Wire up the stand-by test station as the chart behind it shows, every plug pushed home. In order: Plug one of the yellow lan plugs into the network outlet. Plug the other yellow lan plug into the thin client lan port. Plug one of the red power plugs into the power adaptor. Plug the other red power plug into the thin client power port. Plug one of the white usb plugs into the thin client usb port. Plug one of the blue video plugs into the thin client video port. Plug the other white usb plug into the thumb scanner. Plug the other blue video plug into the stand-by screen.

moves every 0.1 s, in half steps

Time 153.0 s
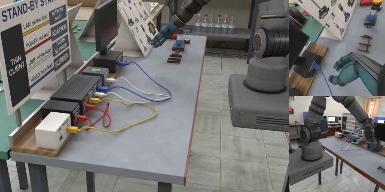C525 R512602602424550458503567574024t512522604i518558605m504558605e599521560

hold
hold
hold
hold
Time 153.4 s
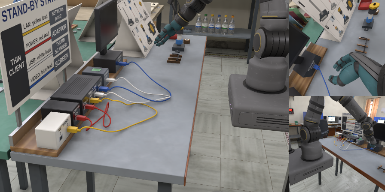C525 R514601602424551459503566575024t512522604i518558605m504558605e601520556

hold
hold
hold
hold
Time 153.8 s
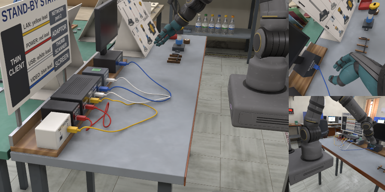C525 R514601602424551459503566575024t512522604i518558605m504558605e601520556

hold
hold
hold
hold
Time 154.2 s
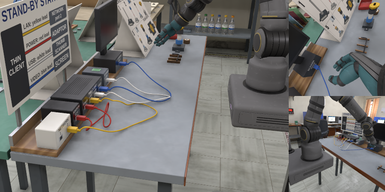C525 R514601602424551459503566575024t512522604i518558605m504558605e601520556

done
